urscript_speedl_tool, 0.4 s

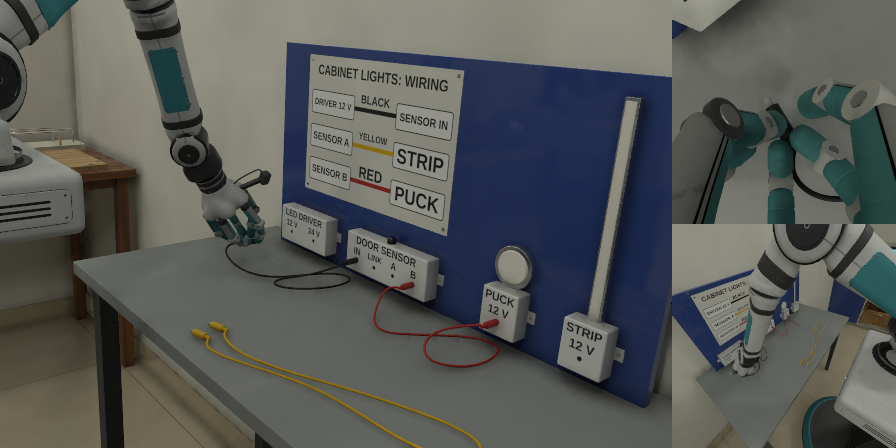R -169 443 1359, 40 84 38, -61 55 -57, 7, tips 0 -12 144, 27 -9 147, 9 7 144, -9 8 145, -27 -9 146. Base. Camera 1301, 2 29 96, 100 -5 0

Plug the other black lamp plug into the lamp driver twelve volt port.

speedl(in_tool([0.001, -0.044, -0.002, 0.06, 0.04, 0.05]), a=5)
rq_move(255)
set_thumb([0.000, 0.000, 0.000])
set_index([0.000, 0.000, 0.000])
set_middle([0.000, 0.000, 0.000])
set_ring([0.000, 0.000, 0.000])
set_little([0.000, 0.000, 0.000])
set_base([0.000, 0.000, 0.000])
